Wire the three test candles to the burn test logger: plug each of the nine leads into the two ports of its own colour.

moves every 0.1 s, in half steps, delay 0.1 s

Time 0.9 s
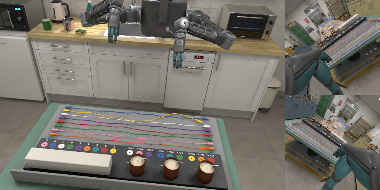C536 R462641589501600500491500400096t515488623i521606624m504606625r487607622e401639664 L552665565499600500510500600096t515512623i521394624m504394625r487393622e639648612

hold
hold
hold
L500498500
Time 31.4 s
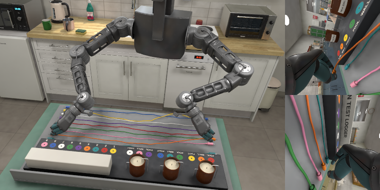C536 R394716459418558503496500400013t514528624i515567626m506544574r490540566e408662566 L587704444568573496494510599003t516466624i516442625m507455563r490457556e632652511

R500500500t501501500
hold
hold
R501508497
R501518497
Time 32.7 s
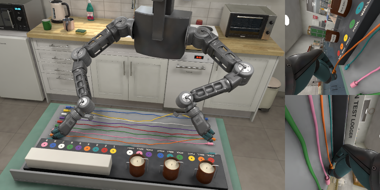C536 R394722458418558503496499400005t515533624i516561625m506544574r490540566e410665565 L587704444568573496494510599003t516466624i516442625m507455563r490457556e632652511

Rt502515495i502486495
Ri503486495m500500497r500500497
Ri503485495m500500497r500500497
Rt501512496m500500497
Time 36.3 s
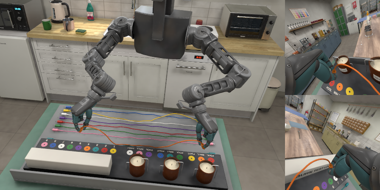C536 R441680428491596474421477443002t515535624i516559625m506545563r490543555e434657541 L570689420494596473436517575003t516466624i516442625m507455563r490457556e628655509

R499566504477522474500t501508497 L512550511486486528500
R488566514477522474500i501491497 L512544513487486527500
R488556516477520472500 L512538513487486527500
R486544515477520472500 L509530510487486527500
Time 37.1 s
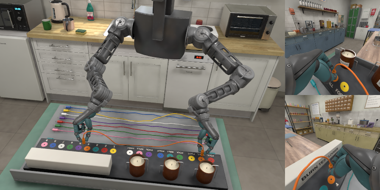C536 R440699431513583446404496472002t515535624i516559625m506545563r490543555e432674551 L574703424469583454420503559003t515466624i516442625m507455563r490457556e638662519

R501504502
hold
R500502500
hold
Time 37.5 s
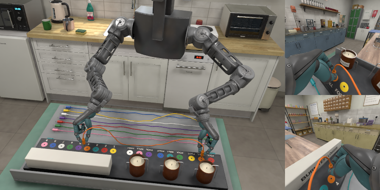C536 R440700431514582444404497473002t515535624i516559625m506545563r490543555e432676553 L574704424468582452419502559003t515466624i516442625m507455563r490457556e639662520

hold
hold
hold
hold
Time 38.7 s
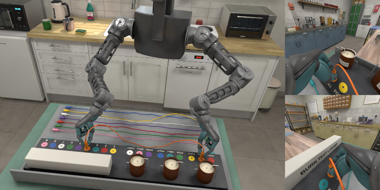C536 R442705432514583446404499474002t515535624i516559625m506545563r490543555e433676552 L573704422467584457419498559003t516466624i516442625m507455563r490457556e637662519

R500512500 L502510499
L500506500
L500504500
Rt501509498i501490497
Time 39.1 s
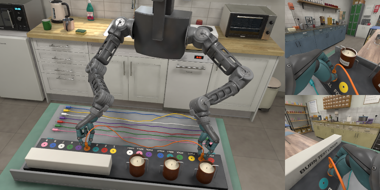C536 R442707432514583446404499474002t515535624i516559625m506545563r490543555e433677553 L574706422467584456419498559003t516466624i516442625m507455563r490457556e637663519

Rt501508498i501491497
Rt502512497i502488496r500500501 L501504502t500487496i501512496
R499508504496498499500t502517494i503483493 L501508504499500503500t501483494i502516494
R500514506493498498500t502519493i503481492 L502514506497500503500t501480493i503519493
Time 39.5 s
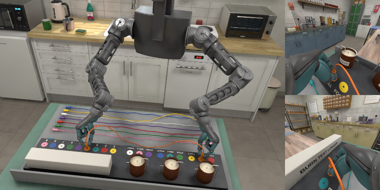C536 R442707432514583446404499473002t515535624i516558625m506545563r490543556e433677553 L574706422467583456419498559002t516466624i516442625m507455563r490457556e637663519

R499520509494500500500t503521491i504478490 L502520506497500503500t502478492i504521491
R500522506496500499500t503524490i505476489 L502522506496500501500t502476490i504523489
R500522506496500499500t502523490 L502522508496500501500
R501526510496500501500 L501526510i504523489
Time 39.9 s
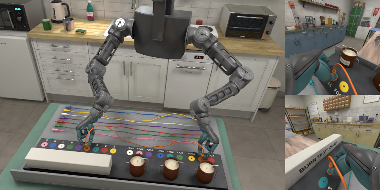C536 R442709432515580442404498473001t517536624i516558625m506545563r490543556e432679555 L574708422465581453419499559001t516465624i517443625m507455563r490457556e638663520

L501524510500500500500
hold
Rt498522491
hold
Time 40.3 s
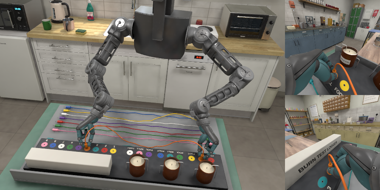C536 R442709433514578440404497473000t518536623i516558625m506545563r490543556e432681557 L574709423464580452419499559001t516465624i517443625m507455563r490457556e639664521

hold
R504522507504500505500
R504524507505500511500
hold
R502516506
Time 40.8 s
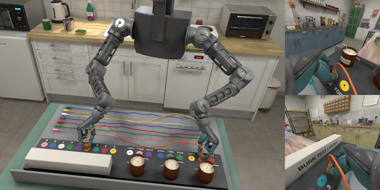C536 R442710433511580441404493473000t518536623i516558625m506545563r490543556e432681556 L574709423465580452419499559001t517465624i517443625m507455563r490457556e639664521

Rt497522491i505475488 L500516508502500499500
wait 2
R500520508
R501524510
R501526510t496522491
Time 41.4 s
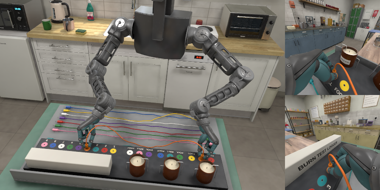C536 R442710433510580440404492473000t518536623i516558625m506545563r490543556e433681556 L574709423464580452419499559001t516465624i517443625m507455563r490457556e639664521

R501524510 L500514506
R501512504 L499508504502500499500
R500502500502500499500 L498502501500500500500
R501498497 L500498500
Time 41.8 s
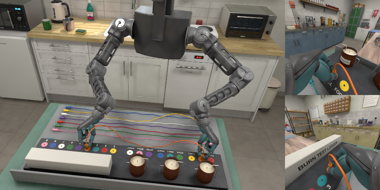C536 R442710433510580441404493473000t517536623i516558625m506545563r490543556e433681556 L574709423465580452419499558001t516465624i517442625m507455563r490457556e639664521

R501498497t497517494i504481492 L499498498t501482493i503518492
Rt499506498i501493498 Lt501494498i501506498
Rt501499500i499501500 L498498501t501501500i500499500
Rt501498500i497503500 Lt501503500i499497500
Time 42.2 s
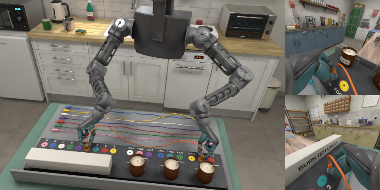C536 R442710433511580441404493473002t516535624i518559625m506545563r490543556e433680555 L574709423464580452419499558002t516465624i517442625m507455563r490457556e638664521

Rt501498500
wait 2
L500502500
R501498502i500499500 L498498501t499501500i499499500m500502511r500503511
R500476506e488492502 L502478506t499501501i499498501m500501508r500502507e508484500
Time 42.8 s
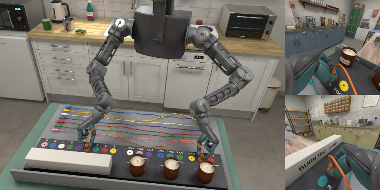C536 R442710433511580441404493473005t517533624i516561625m506545563r490543556e433680555 L574709423464580452419499559006t516468624i517439625m507455563r490457556e638664521

R498450513t501499500i500500499e480486502 L507450510t499503501i499497501m500501506
R497418518506496506500t500499500e472474498 L513422515504504492500i499498500m500500502r500500503
R497402524513490515500t499498500i499502500m500500502r500499503e470466492 L514406519509510482500m500500502
R496394522519486519500t498497501i499503501m500499506r500498506e472456486 L512400517513514475500
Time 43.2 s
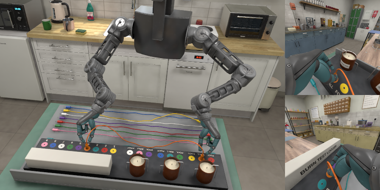C536 R442701435510581442404492472005t517533624i516561624m506545563r490543556e430678556 L575700425465581453419500559009t516470624i516436626m507457571r490459563e641660521

R498406520522484523500m500499504r500497507 L509410516514514472500m500500502r500500501
R498434513518488517500m500499507r500498506 L505436511512512477500
R499462509512492513500r500499504 L504462507507508483500
R499484504m500500505
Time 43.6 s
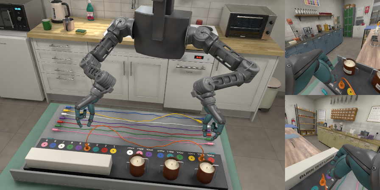C536 R441682439503588453409483461009t515530625i515564625m507544568r490540563e425669553 L578682428476590462426509567010t515471624i515435625m507457574r490460566e642653519

L501496502501502497500
Rm500500502r500500501
hold
hold
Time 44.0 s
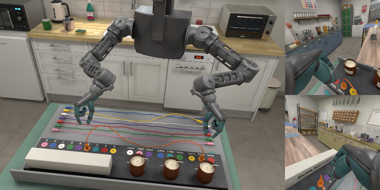C536 R441680440502590455411481459009t515529625i515564625m507543573r490540566e425668552 L578680429479591464428510568010t515471624i515435625m507457574r490460566e642652518

hold
R492502502 L505504503
R483502505501498502500 L508506506499500498500
R467504508504494507500 L514508512502506493500
R455506510507488515500 L517510516503512484500
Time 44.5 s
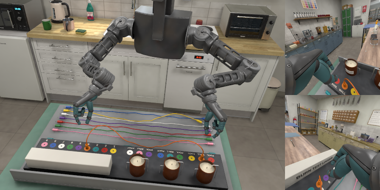C536 R439681441501590456411481458009t515529625i515564625m507543574r490540566e424668553 L579681429480591464428511569010t515471624i515435625m507457574r490460566e643652519

R449506512511480522500 L522510516503518476500
R450506514512476526500 L522512516504522472500
R450504514513474529500e458480528 L519514515505524469500
R449506512513474529500 L517518514505524469500
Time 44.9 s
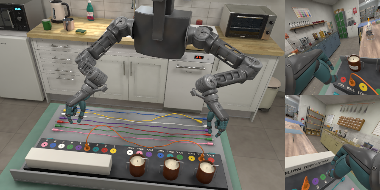C536 R429682443493592462422471445009t515529625i515564625m507543574r490540566e418667558 L584683433491594468440520578010t515471624i515435625m507457574r490460566e646650522

R449506512513474529500 L512522511505526469500
R452508513515472529500 L511528509505526469500
R452508513515472529500 L509530508504524467500
R451510511513474529500 L506530506504524467500
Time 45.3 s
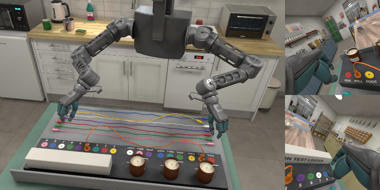C536 R418684446480593469441463428009t515529625i515564625m507543574r490540566e410663563 L587688435507596472461529587010t515471624i515435625m507457574r490460566e649649524

R453516510513474529500 L503532503505524469500
R455520512513474529500 L505532503505524469500
R455524512513474529500 L503532501505524469500
R457528511513474529500 L501534502505526469500
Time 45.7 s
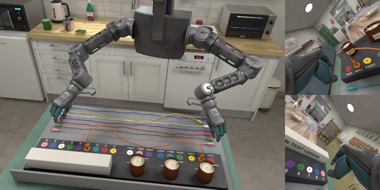C536 R408687448466590472464460416009t515529625i515564625m507543574r490540566e405661569 L589695436524593472483532593010t515471625i515435625m507457574r490460566e649650525

R461536510515474529500 L501534502505526469500
R464540507515474527500 L501534502504524467500
R468544506515474527500e486490517 L500534500504524467500e494502494
R475546506513474529500 L498536501505524469500
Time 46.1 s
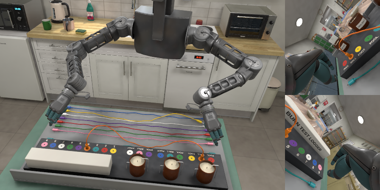C536 R400694450453584474488464407009t515529625i515564625m507543574r490540566e401660574 L589701436539587469507530595010t515471624i515435625m507457574r490460566e648651525

R480550504513474529500 L500534500505524469500
R484556503513474529500 L501534502505524469500
R484554503513474529500 L500534500505526469500
R484552503515472529500 L500532500505526469500
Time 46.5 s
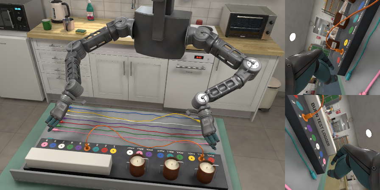C536 R395704451441575471512473404009t515529625i515564625m507543574r490540566e400659576 L590708436552578464530523593010t515471625i515435625m507457574r490460566e647652524

R488544502515472529500 L501530502505524469500
R488536502513474529500 L499526503505524469500
R492530502513474527500 L499522503505524469500
R495526504513476527500 L501516502505524469500
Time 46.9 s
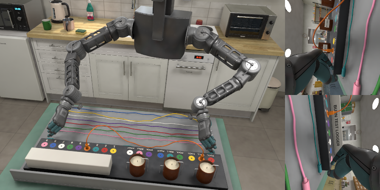C536 R392712451432565466535488407009t515529625i515564625m507543574r490540566e400660576 L590713436561566457550511586010t515471624i515436625m507457574r490460566e647653524

R497518503511480522500 L501514502505518475500
R498512501507486515500 L500508500503514482500
R497504499504492507500
R500502500
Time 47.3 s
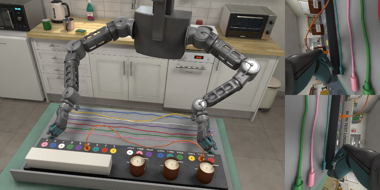C536 R391715451428558461547499412009t515529625i515564625m507543574r490540566e400659576 L590715436565557450561500579009t515471625i515437625m507457574r490460566e646654523

Ri500501500
Li500498501
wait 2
R501506496 L497506505i500498500
R503512491 L496512508
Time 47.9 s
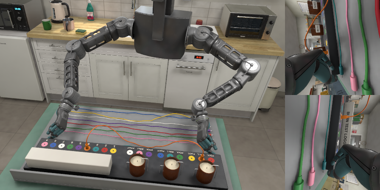C536 R391715451428558461548500412009t515529625i515564625m507543574r490540566e400658576 L590715436565557450561500579010t515471624i515436626m507457574r490460566e647654524

R501524491i500503501 L498520507
R501532496 L501526502i500501500
R501528497499502503500i499506501 L502524499
R501520497i499506501e507506496 L500516500
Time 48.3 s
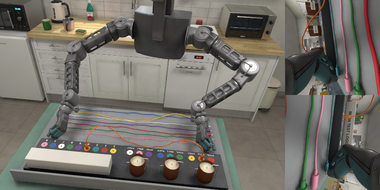C536 R391719450428558461548500412008t515529625i516561625m507543574r490540566e401660575 L590719438565557450561500579010t515471624i515434626m507457574r490460566e646655523

R503514503500508500500i499506501m499500501 L499506504500492500500
R505512511502516499500i499507501 L498502513500484500500
R507512517502526499500 L495500518500474500500e475512481
R509502516503532501500i500501500 L497500516500468500500
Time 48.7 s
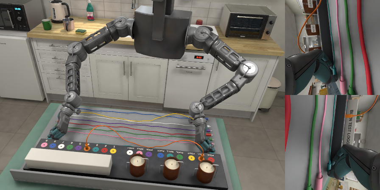C536 R392721451426557464543499410010t515529625i515566626m506543574r490540566e402662575 L590721439567558454556500583010t515471625i515435626m507457574r490460566e644657523

R509498514501536502500i500498500 L493500513500464500500
R508498512501536502500i500497500 L493500511500462500500
R507502510500538500500 L493500511500462500500
R506500505500538500500i500498499 L492500507499464498500
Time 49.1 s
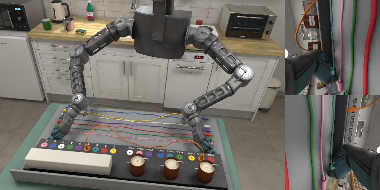C536 R393722455420557483521500402011t515529625i515567626m506543574r490540566e406665571 L589721442576558471535500594010t515471625i515435626m507457574r490460566e637661518

R506500500500536500500 L492500502499464498500
R506500498500534500500 L494500500500466500500
R503500497500522500500 L495500497500476500500
L499500496
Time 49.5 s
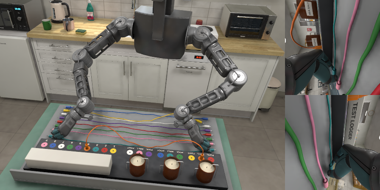C536 R394722456418557504495500400009t515529625i515564625m506543574r490540566e412668564 L588721444581557491510500599010t515471625i515435626m507457574r490460566e628665514

R499500498
hold
hold
R500500500
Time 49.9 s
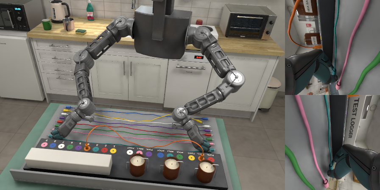C536 R395722456418557507492500400009t515529625i515564625m506543574r490540566e414668563 L588722444582557495506500600010t515471625i515435626m507457574r490460566e626666513

hold
Rt500501500i500499500 L500502500500502500500t500499500i500502500
R497504499500490500500t500506498i500496499m500500499r500500499 L499504498500506500500t500494498i501507498m500500499r500500499
R497506499500482500500t500502500i500498500m500501500r500501500 L499508498500512500500t500499500i500502500m499500500r500500501
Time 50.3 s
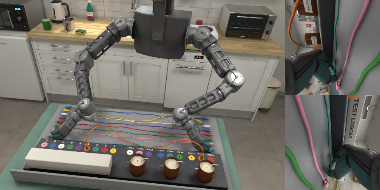C536 R395722456418557507492500400009t515530625i515564625m506543574r490540566e414668563 L588722443582557495506500600010t515471625i515436626m507457574r490460566e626666513

R496506501500484500500t500506499i500495499m500500499r500500499 Lt500494498i501506498m500500499r500500499
Rt501510497i502491497m500500497r500500497 L500504500t500490497i501510497m500500497r500500497
Rt502516495i503485495r500500497 Lt501487496i502513495
Rt501507498i501493498m500500497r500500497 Lt501490498i502510497m500500497r500500497
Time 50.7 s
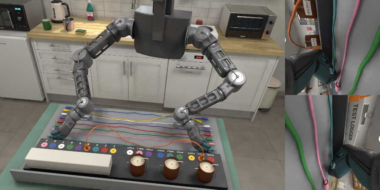C536 R394722455418557499501500400002t515535624i516561624m506544573r490540565e411668565 L588722443582557490512500599002t515466623i516441625m507457573r490460565e627666514

Rm500500497r500500497 Lt501495499i501506498m500500497r500500497
Rt501508498i501492498m500500497 Lt501493498i501507498m500500497
Rt501507498i501493498m500500497r500500497 Lt501491497i501509497m500500497r500500497
Rt501508497i501492497m500500497r500501497 Lt502489496i502511496m500500497r500499497
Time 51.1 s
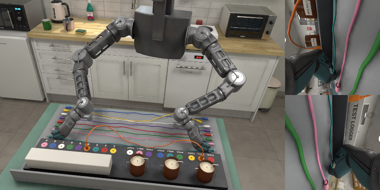C536 R394722455418557499501499400001t515536623i516560624m506544569r490540561e411668565 L588722443582557490512501599002t515466623i516441624m507457569r490460561e627666514

Rt501510497i501490497m500500497 Lt502488496i502512496m500500497
Rt502512496i502488496m500500497r500501498 Lt502487496i502513495m500500497r500499498
R501500502t502516494i503484494m500500497r500501498 L499500503t502485495i503516494r500499498
R504490501t502518493i503482493 L496490501t502483494i503518493m500499498e500490494
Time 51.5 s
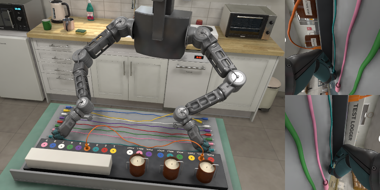C536 R394722455418557499501499400001t515536623i516560624m506544566r490541558e411668565 L588722443582557490512501599001t515465623i516441624m507456565r490459558e627666514

R512476498t502519493i503481492m500501498r500501499 L492476500501500502500t503482493i504519492r500499499
R522450495496504495500t502512496i502487496r500501499e492482496 L485450498498496507500t502488496i502513496r500499499
R529430491490510487500t501507498i501493498e492476494 L480432498494492514500t501493498i500507498m500499499
R531418490483516480500e495478491 L480420498490488522500
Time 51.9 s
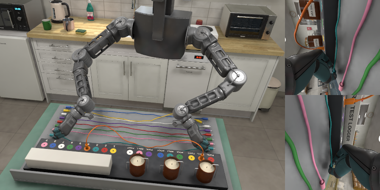C536 R397718455419558499500499400001t515536623i516559624m506545563r490543556e411667565 L586718443581559491511501599001t515465623i518442625m507455563r490457556e628664512

R532420490482520476500e499484490 L482420497487484527500t502493498
R539422486480520475500e505486482 L478420496488482529500
R544428480479520473500 L470422492486482529500
R549436476479520473500 L465428488486484529500
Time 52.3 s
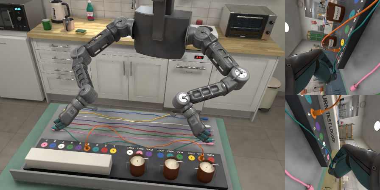C536 R404702453429570501487488402002t515536624i516560625m506545563r490543555e410663563 L582702443570571493500509600003t515465624i516441625m507455562r490457556e629660511

R554446473480520475500 L460438485486484529500
R558454471480520475500 L454444481486484529500
R558458469480522475500 L451450478486482529500
R557462468479522473500 L448458474488482529500
